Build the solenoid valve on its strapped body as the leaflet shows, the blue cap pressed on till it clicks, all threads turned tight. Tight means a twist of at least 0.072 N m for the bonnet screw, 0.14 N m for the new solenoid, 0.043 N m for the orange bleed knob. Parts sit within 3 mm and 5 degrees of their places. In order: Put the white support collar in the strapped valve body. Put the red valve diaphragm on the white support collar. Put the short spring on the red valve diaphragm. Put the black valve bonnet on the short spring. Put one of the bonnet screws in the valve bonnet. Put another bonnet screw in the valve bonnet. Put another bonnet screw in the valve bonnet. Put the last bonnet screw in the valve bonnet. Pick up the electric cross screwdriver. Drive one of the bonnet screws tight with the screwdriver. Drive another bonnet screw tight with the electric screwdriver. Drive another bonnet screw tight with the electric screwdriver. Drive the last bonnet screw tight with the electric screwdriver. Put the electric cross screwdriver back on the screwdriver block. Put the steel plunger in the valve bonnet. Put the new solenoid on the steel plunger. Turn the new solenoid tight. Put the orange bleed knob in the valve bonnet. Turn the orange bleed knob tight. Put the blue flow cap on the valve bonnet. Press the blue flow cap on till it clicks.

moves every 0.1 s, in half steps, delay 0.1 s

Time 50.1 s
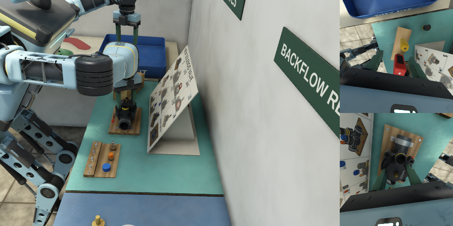C532 R464654504500600500415500448050e453585429 L455614573500600500594500466070e428577643

hold
hold
R500500500500500500512
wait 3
R500496500
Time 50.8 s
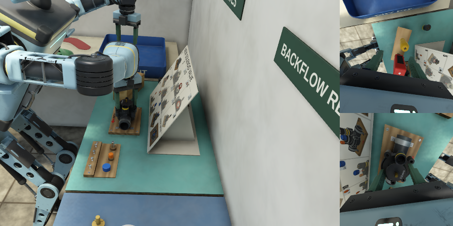C532 R464654504500600500415500448062e453585429 L455614573500600500594500466070e428577643

R500484500
R500468500
R499446496500496500500
R493432487500488500500
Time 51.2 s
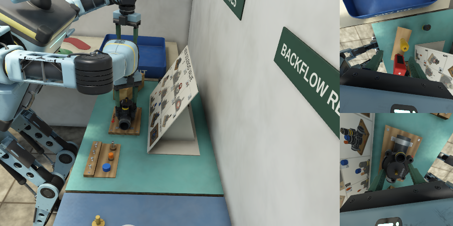C532 R464650504500600501415500448062e453583429 L455614573500600500594500466070e428577643

R483444469500480500500
R470468448500472500500
R458496428500468500500e467494431
R454514413500466500460
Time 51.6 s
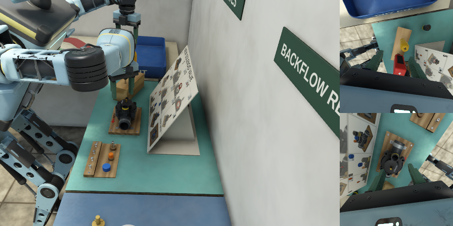C532 R461639498500600501423501437062e450578422 L455614573500600500594500466070e428577643

R455522409499464501460
R458526409499464501463
R465526413500464500500
R469524414500462500500
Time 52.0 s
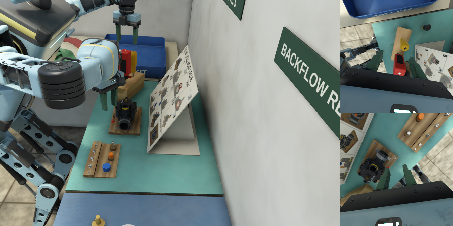C532 R450644476500600501445501416021e435583398 L455614573500600500594500466070e428577643

R475524411497462500500e424514426
R481524411497462500500
R485524410499462501500
R489526405499462501500
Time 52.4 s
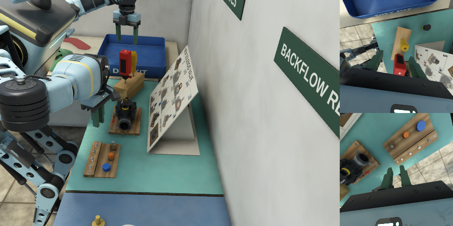C532 R445649457501600500471501404020e417587383 L455614573500600500594500466070e428577643

R495526400500464500500
R499528404500468500500
R502532418499474499500
R504538439497480500500
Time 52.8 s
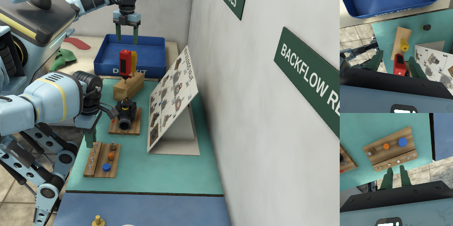C532 R444655436500600501496501400020e397592374 L455614573500600500594500466070e428577643

R504538465499486501500
R503532486500492500500
R500522497
R500512500
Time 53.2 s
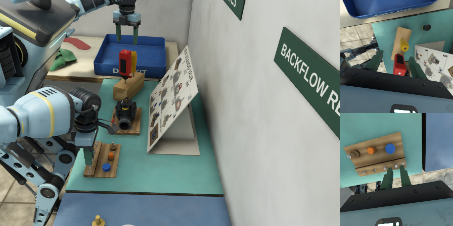C532 R445662429500600501505501400020e394593373 L455614573500600500594500466070e428577643

hold
hold
R499506501
R499514501
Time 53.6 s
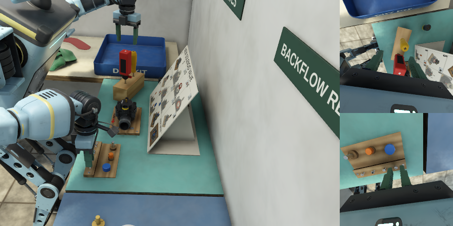C532 R445664429501600500504500400020e395594373 L455614573500600500594500466070e428577643

R499518501
R500518500
R500512500e506498503
R500506500500500500486e504494501
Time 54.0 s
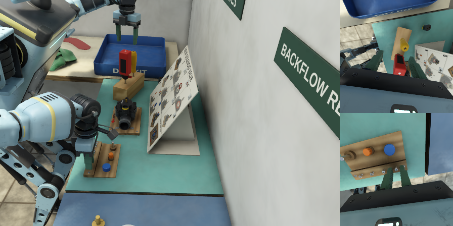C532 R445667429500600500504500400020e395594373 L455614573500600500594500466070e428577643

R501502501
hold
hold
hold
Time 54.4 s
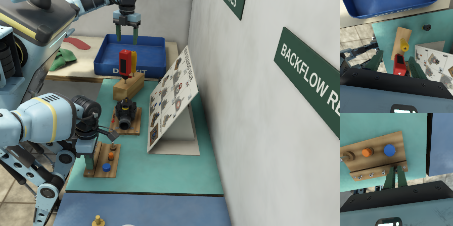C532 R445668430501600500504500400008e396594373 L455614573500600500594500466070e428577643

hold
R499488499
R500474503
R504458516500496500500
R512448534500492500500
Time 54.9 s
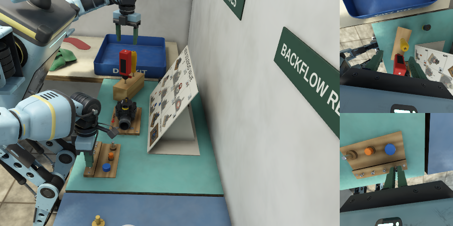C532 R445664430501600500505500400008e395593373 L455614573500600500594500466070e428577643

R522450561500490500500
R529458585500488500500e594474536
R534466597499488501500
R535466599500486500500
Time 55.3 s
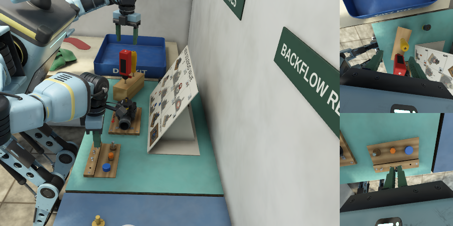C532 R450654445501600500513500401008e408590378 L455614573500600500594500466070e428577643

R532468599500484500500
R532468599500482500500
R534468600500482500500e583476575
R534468600503482500500e574472584
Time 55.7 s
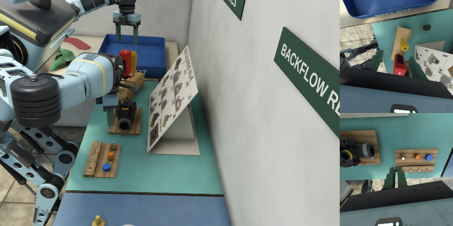C532 R458646469500600500527500404008e434583397 L455614573500600500594500466070e428577643

R532466599503482500500
R532468599500482500500
R534468597500482500500
R534472597501482499500
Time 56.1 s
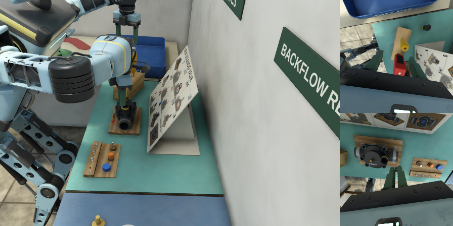C532 R465639491500600500539500408008e447579416 L455614573500600500594500466070e428577643

R532484596501482499500e538490593
R529502590500484500500e532498587
R523528568500486500500e522512566
R515550542501488499500
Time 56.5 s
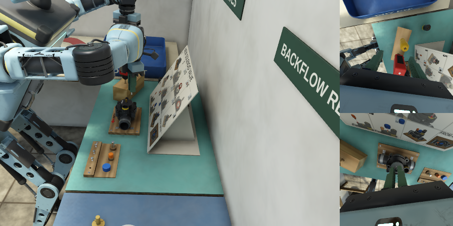C532 R471639510500600500550500414008e454579435 L455614573500600500594500466070e428577643

R507552521501492499500
R504540507501496499500
R501526501500498500500
R500514500
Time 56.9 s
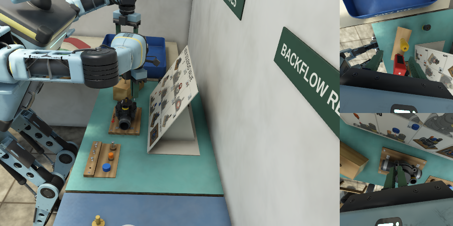C532 R472648513500600500554500416008e455584438 L455614573500600500594500466070e428577643

hold
hold
hold
R501502499
R500508497
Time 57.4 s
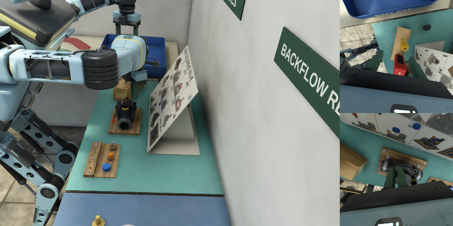C532 R472648513500600500554500416008e455585438 L455614573500600500594500466070e428577643

R499510499
R500510500
R500512500
R500512500
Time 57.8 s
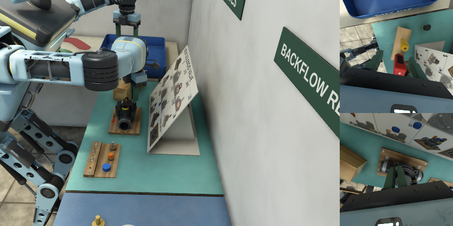C532 R472651512500600500554500416008e455586438 L455614573500600500594500466070e428577643

R500512500
R500512500
R500512500
R500510500
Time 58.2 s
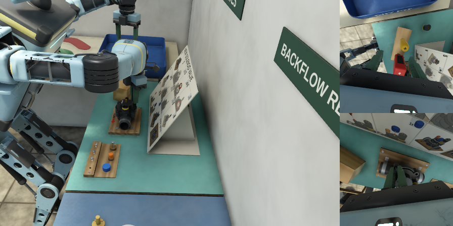C532 R472653512500600500554500416008e456588438 L455614573500600500594500466070e428577643

R500506500
R500500500
hold
hold
hold
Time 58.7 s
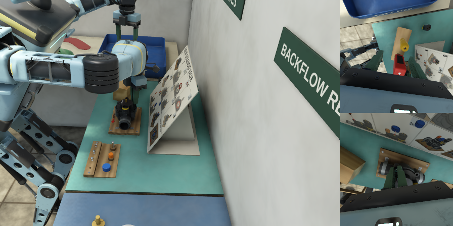C532 R472653512500600500554500416008e456588438 L455614573500600500594500466070e428577643

hold
hold
R500500500500500500507
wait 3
R500494500
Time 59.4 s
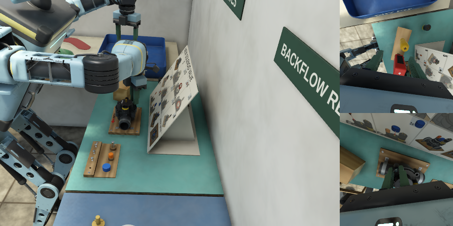C532 R472654512500600500554500416015e456588438 L455614573500600500594500466070e428577643

R500482500
R497464497500502500500
R494444492500506500500
R486438478500510500505
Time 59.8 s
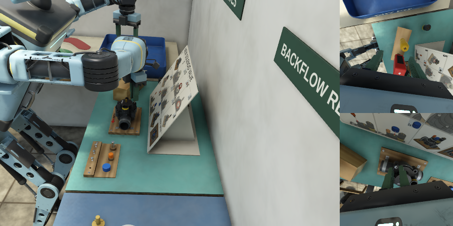C532 R471646512500600500552500415015e455584437 L455614573500600500594500466070e428577643

R471450461500512500500
R458474442500514500500e480474441
R450500428500516500500e472486425
R447516417500518500500e465504416
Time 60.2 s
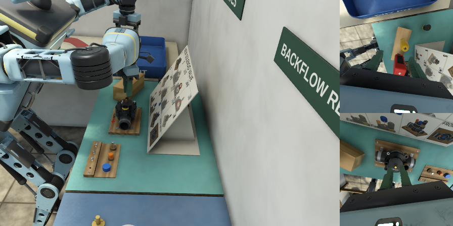C532 R465639502501600500545500411020e452579428 L455614573500600500594500466070e428577643

R448522413500518500500
R451524413499518501500
R455524411499518501500
R461524409499518501500
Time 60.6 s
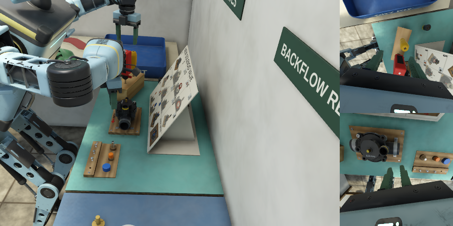C532 R453645481501600500530500405020e441582405 L455614573500600500594500466070e428577643

R466526406500520500500e427514415
R471526404500520500500e419514420
R476526404500518500500
R482526404499516501500
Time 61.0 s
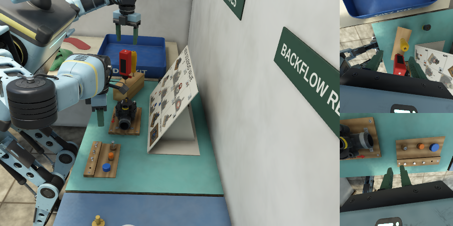C532 R447650463501600501518500402020e428585391 L455613573500600500594499466070e428577643

R488528404499514501500
R492530414500512500500
R495534431500510500500
R500536455499508501500
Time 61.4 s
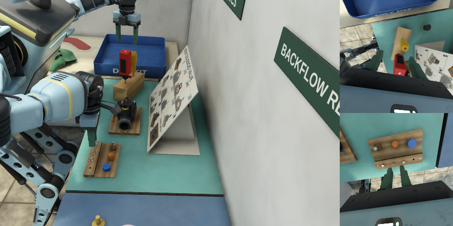C532 R444657441501600501507501400020e404591376 L455614573500600500594500466070e428577643

R501534479
R500526494
R499516499
R500508500
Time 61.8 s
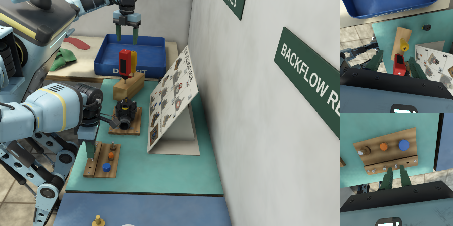C532 R444663438500600500505500400020e403593375 L455614573500600500594500466070e428577643

hold
hold
hold
R500508500
R501516501
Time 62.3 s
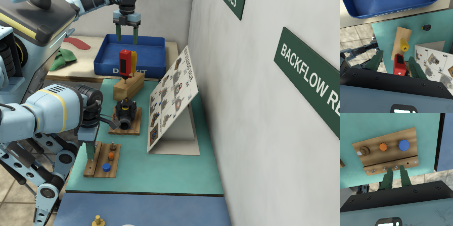C532 R444664439500600500505500400020e403593375 L455614573500600500594500466070e428577643

R501518501
R500516500
R499512499
R500506500501502499486
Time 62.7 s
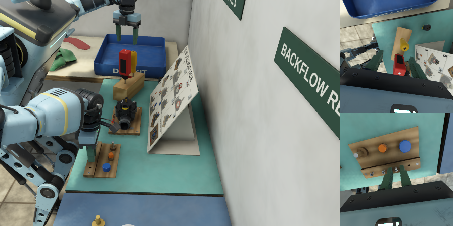C532 R444667439500600500505500400020e404595376 L455614573500600500594500466070e428577643

R500502500
R500502500500500500500
hold
hold
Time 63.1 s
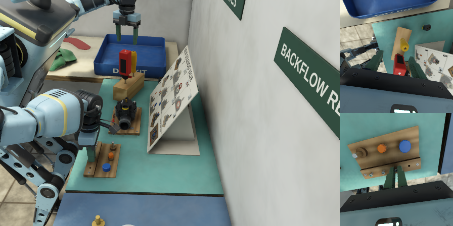C532 R444668439500600500505500400008e403595376 L455614573500600500594500466070e428577643

hold
R500490500
R500476503e501488501
R503460514500504500500e511478503
R506452528500508500500e526482511
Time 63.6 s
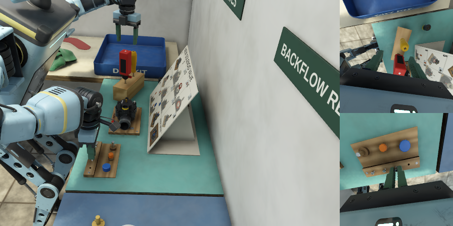C532 R445663440500600501503501400008e404592376 L455614573500600500594500466070e428577643

R509454556500512500500e555484526
R514462583500514500500e585478541
R515470596500516500500
R518470599500518500500
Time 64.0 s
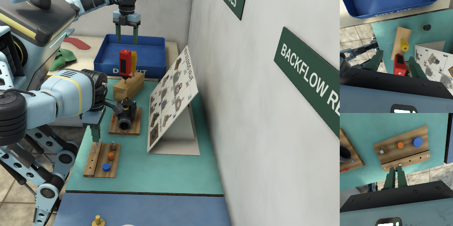C532 R447654456501600500493500400008e420589384 L455614573500600500594500466070e428577643

R517470600500520500500
R517474600500520500500e586476581
R518474599500522500500
R518472599501522501500
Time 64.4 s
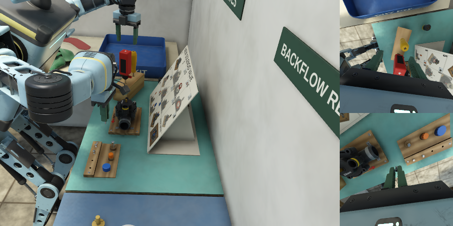C532 R451648478500600499478500402008e439584403 L455613573500600500594500466070e428576643

R517474600503520500500
R517472597501520499500e551480594
R515476596500518500500e543476593
R515482590500516500500
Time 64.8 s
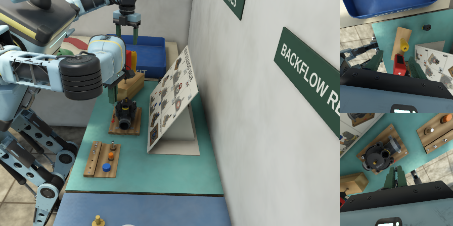C532 R454642499500600500464500407008e450580423 L455614573500600500594500466070e428577643

R514500575501514499500
R511518555501514499500
R505532530
R503532511501504499500
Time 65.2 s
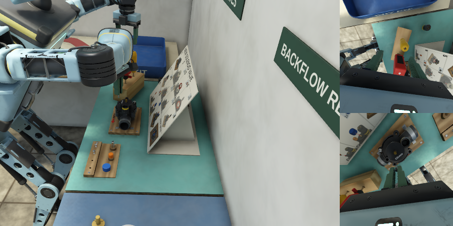C532 R456645512500600500455500411008e454581435 L455614573500600500594500466070e428577643

R501522501
R500514500
R500506500500500500500
hold
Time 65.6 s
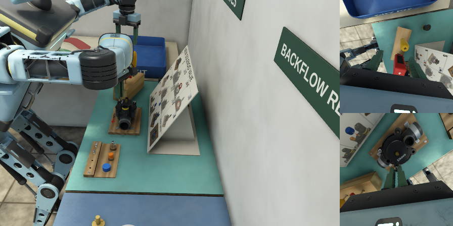C532 R456649512501600500454500411008e455583436 L455614573500600500594500466070e428577643

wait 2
R499504499
R499508499
R500510500
R500510500
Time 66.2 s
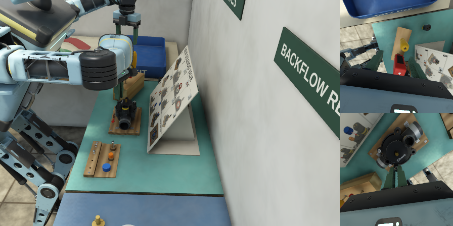C532 R456649512501600500454500411008e455584436 L455614573500600500594500466070e428577643

R500512500
R500512500
R500512500
R500512500
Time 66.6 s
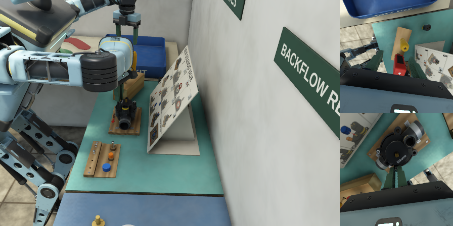C532 R456652512501600500454500411008e455585436 L455614573500600500594500466070e428577643

R500510500
R500508500
R500500500
hold
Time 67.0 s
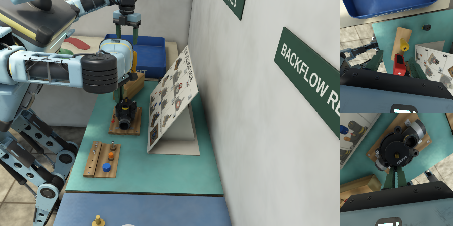C532 R456654512501600500454500411008e455587436 L455614573500600500594500466070e428577643

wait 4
R500500500500500500507
hold
hold
hold
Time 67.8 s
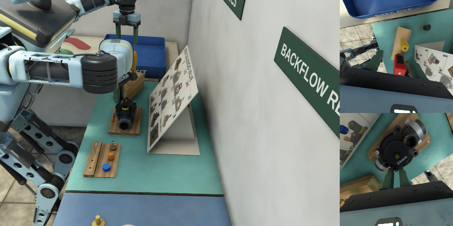C532 R456654512501600500454500411015e455587436 L455614573500600500594500466070e428577643

R500498500
R500488500
R499476496
R490472482500496500500
R478474465501492501505
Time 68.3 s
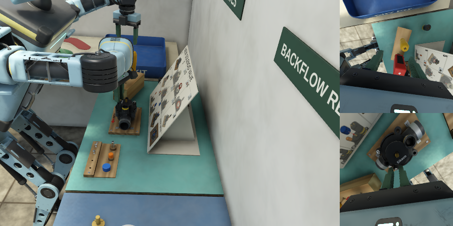C532 R456650511501600500455500411015e454584434 L455614573500600500594500466070e428577643

R467488440501488501500
R457504416500486500500
R455514403499484501500e461502411
R459516399499482501500e451504407
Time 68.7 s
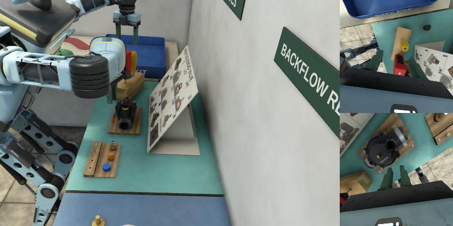C532 R448649496501600501463501407020e448584417 L455614573500600500594500466070e428577643

R468516399500480500500e438510397
R476518396500480500500e427512400
R485520393499478501500
R493520393499478501500
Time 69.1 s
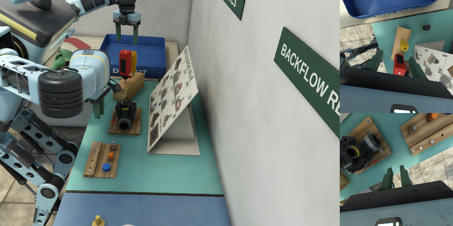C532 R443652477501600501476501403020e438586400 L455613573501600500594499466070e428577643

R503516397499480499500
R509518405499484499500
R511534426499486501500
R508548452499488501500e464516482
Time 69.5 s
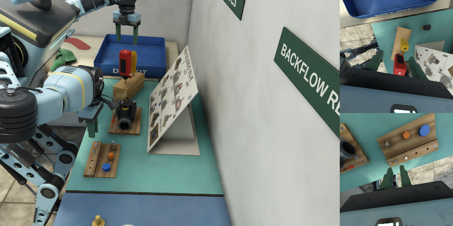C532 R443657452501600501491501400020e414591380 L455614573500600500594499466070e428577643

R507548476e487512493
R503542491
R501528499
R501512501
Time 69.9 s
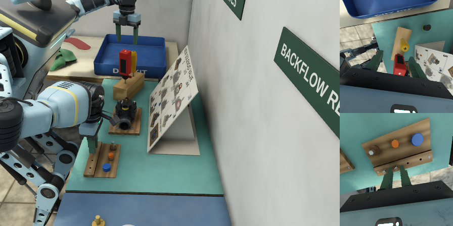C532 R444667447500600500495500400020e412594380 L455614573500600500594500466070e428577643

R500504500500498500500
hold
R500500500
R500500500500500500486
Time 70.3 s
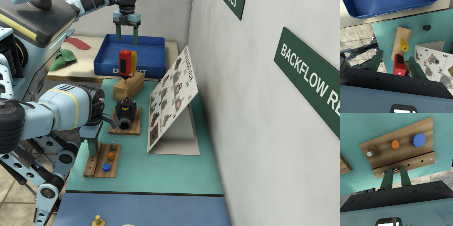C532 R444668447500600500496500400020e413594380 L455614573500600500594500466070e428577643

hold
R500502500
hold
hold
hold
